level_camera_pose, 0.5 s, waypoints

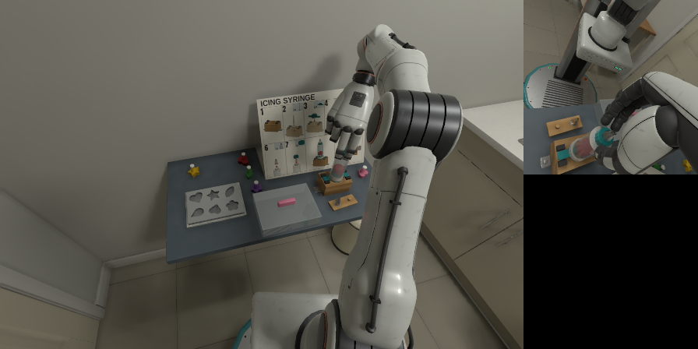R 268 520 550, -1 100 1, -46 1 -89, 35, tips 21 37 177, 33 93 178, 9 93 179, -14 59 83, -32 58 75. Base. Head 2 50. Camera 719, 0 76 65, 100 0 0
R567630388499600501454501411035t500500500i500500500m500500500r500500500l500500500 B500500500 E500500

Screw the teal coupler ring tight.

R567630388500600501549501413033t500502500i500501500m500500499r500499508l502497508
